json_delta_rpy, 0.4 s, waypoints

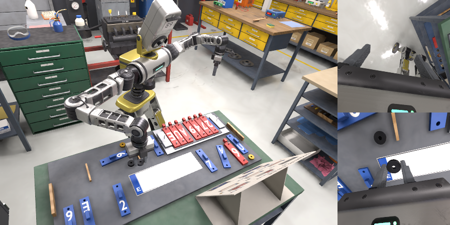R 339 -461 92, 1 0 -100, 50 87 0, 33. L 319 398 184, 0 0 -100, 24 -97 0, 110. Base. Camera 716 -914 860, -38 68 -63, 84 54 7

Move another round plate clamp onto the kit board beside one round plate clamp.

{"right": {"position": {"x": -77.9, "y": -44.7, "z": -22.9}, "rotation": {"roll": 0.1, "pitch": 0.3, "yaw": 0.0}, "grip": 0.00}}
